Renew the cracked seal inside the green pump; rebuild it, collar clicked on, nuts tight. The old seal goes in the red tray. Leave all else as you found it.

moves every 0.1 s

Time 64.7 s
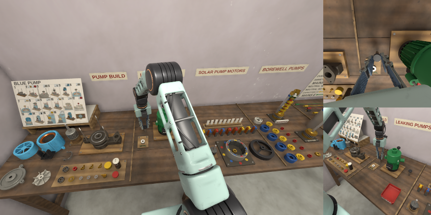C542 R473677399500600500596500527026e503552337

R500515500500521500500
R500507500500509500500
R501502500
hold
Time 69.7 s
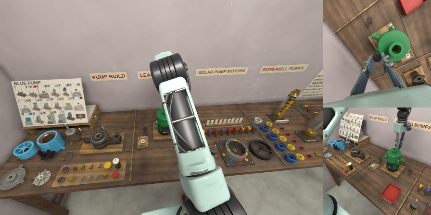C542 R507644419501600501492501400027e508547335

R500500499499443500500
R500500499498443500500
R500500499498443500500
R500500499498442500500
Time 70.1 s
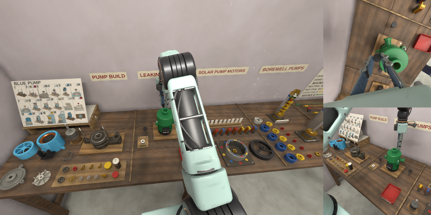C542 R507644419500600501571500430027e513545336

R500500499499443500500
R500500499499443500500
R500500498499444500500
R500500498499444500500
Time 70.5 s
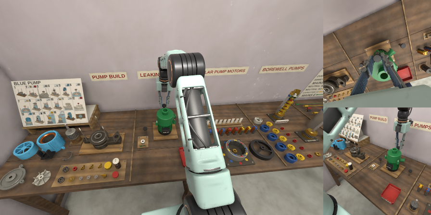C542 R507644419500600501600500509027e519545336

R500500498499443500500
R500500498499443500500
R501500499499444499500
R501500499499443499500
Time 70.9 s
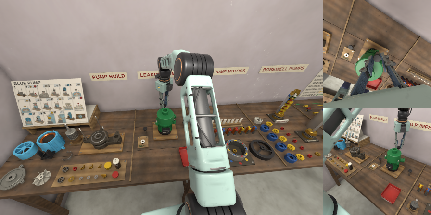C542 R507644419500600501558500582027e524546337

R501500499499443500500
R501500499499443500500
R501500499499443500500
R501500499499443500500
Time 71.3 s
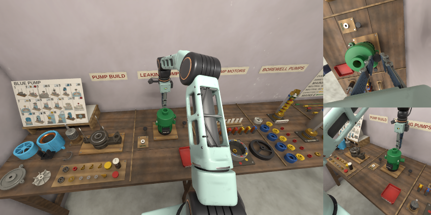C542 R507644419500600501476499597027e530547338

R501500499499443500500
R501500500498443500500
R501500500498444500500
R501500500499444500500
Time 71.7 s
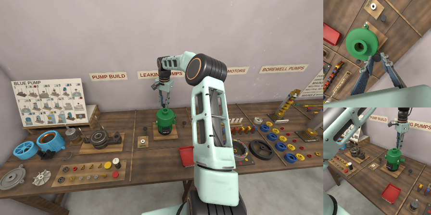C542 R507644419500600500410500544027e535549340

R500499500500443500500
R500499500500447500500
R500499500500468500500
R500499500500489500511
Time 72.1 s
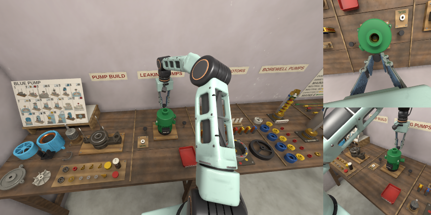C542 R507644419500600500403500475027e538551340

hold
hold
hold
R500501500500504500500
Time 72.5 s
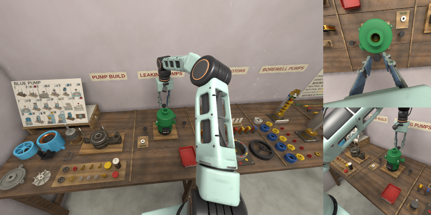C542 R507644419500600500404500474038e539551340

R500501500500524500500
R500500500500545500500
R499499500500555500500
R499500500500557500500
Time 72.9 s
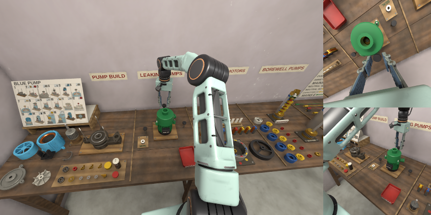C542 R507644419500600500405500530038e535549340

R500501500500557499500
R500500500500556499500
R500499500501557500500
R500500500501557500500
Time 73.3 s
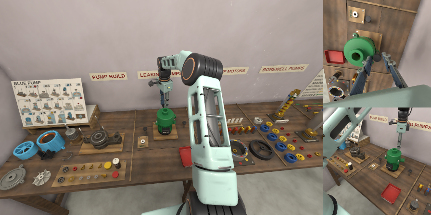C542 R507644419500600500451500587038e530547339

R500500499500557499500
R500500500500558499500
R500500500500557500500
R500500500500557500500
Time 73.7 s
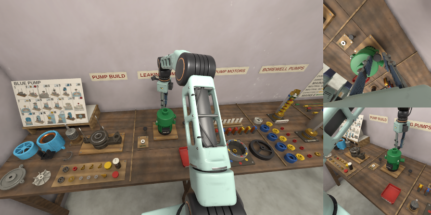C542 R507644419500600500535500594038e525546338

R500500500500557500500
R500500500500557499500
R501500500500556499500
R500500500500557500500
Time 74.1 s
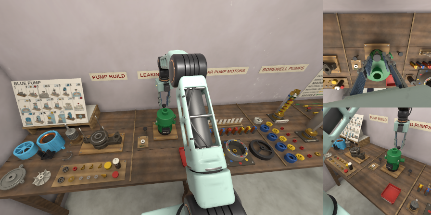C542 R507644419500600500597500523038e519546337

R500500500501556500500
R500500500501556499500
R500500500500557499500
R500500500500558500500
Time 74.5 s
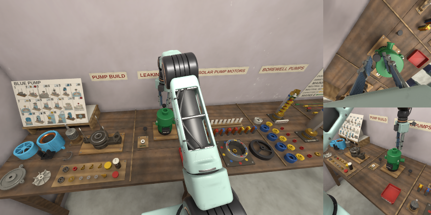C542 R507644419500600500587500451038e513546336

R500500500500557500500
R500500500500557500500
R500500500500557499500
R500500500501557499500
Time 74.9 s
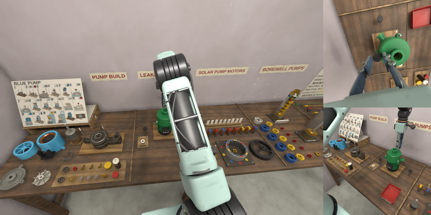C542 R507644419500600499519499402038e508547336

R500500500501557499500
R500500500500557500500
R500500500500557500500
R500500500500557500500
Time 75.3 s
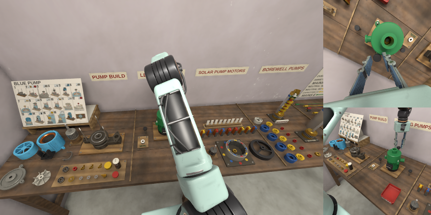C542 R507644419500600500429500430038e503549335

R500500500501556499500
R500501500501553499483
R499501500500533500500
hold
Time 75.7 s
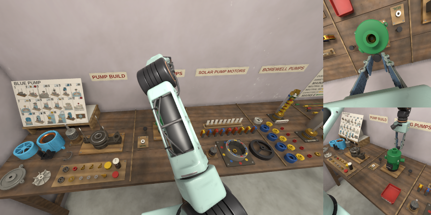C542 R507644419500600500400500491031e499551335

R501499500500501500500
hold
R500499500500500500492
hold
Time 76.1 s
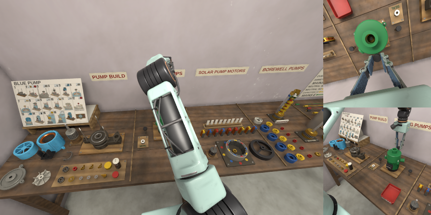C542 R507644419500600500400500494026e499551334

R500499500500500500504
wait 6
R501498500
hold
hold
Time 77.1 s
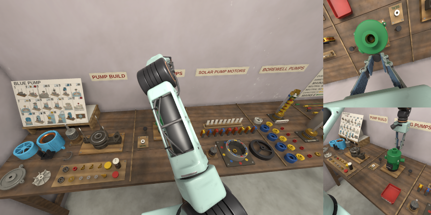C542 R507644419500600500400500494026e499551334

R501498500500476500500
R501498500500452500500
R501498499500444500500
R501498499500443500500
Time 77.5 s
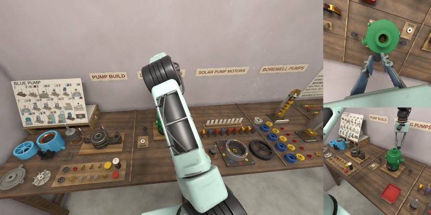C542 R507644419501600500426500433026e502549334

R500498499499442501500
R500498499499444501500
R500498499499443501500
R500498499499443500500
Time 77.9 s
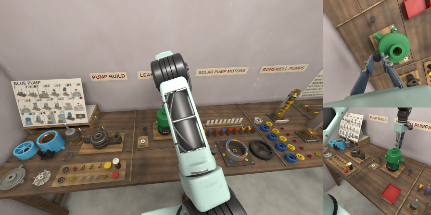C542 R507644419500600500493500400026e507547335

R500498499499443500500
R500498499499443501500
R500499498499444501500
R500499498499443501500
